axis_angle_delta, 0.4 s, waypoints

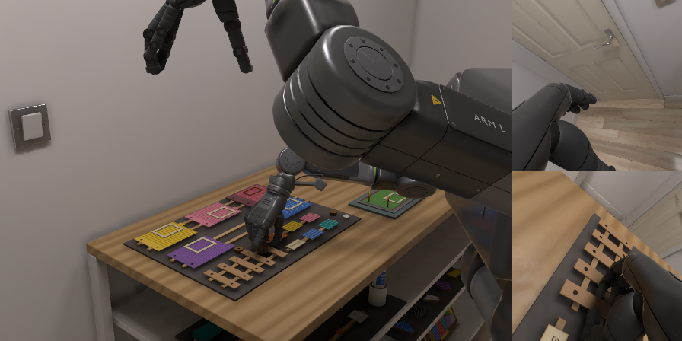R 403 -347 16, 0 0 -100, 58 82 0, 7, tips 18 30 107, 18 60 108, 6 44 68, -9 40 60, -21 39 55. L 468 82 530, 0 0 -100, -100 0 0, 96, tips 15 12 123, 21 -106 124, 4 -106 125, -13 -107 122, -28 -104 102. Base. Camera 331 787 646, 8 -93 -35, -100 -9 0

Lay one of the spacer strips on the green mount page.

right position: 0.0 0.0 2.4; gripper: 0.0; thumb: 0.0 0.1 -0.1; index: 0.0 -0.5 -0.2; middle: 0.0 0.1 -0.4; ring: -0.1 0.2 -0.3; little: 0.0 0.1 -0.1
left position: 0.0 0.0 0.0; rotation: -0.38 -0.93 0.02 0.1
base: 0.0 0.0 0.0
